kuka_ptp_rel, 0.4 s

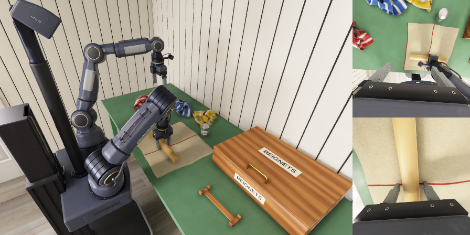R joints -14 53 19 100 -46 49 -26, 425 5 25, 0 0 -100, 100 0 0, 62. L joints -21 26 -1 66 -19 95 20, 492 149 348, 0 0 -100, 0 -100 0, 110. Torso joints 488. Base. Camera 31 -784 794, 44 71 -55, 85 -53 -1

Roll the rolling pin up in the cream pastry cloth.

R: PTP_REL {A1 -0.04, A2 -5.19, A3 2.89, A4 -0.80, A5 3.96, A6 5.85, A7 -2.65}
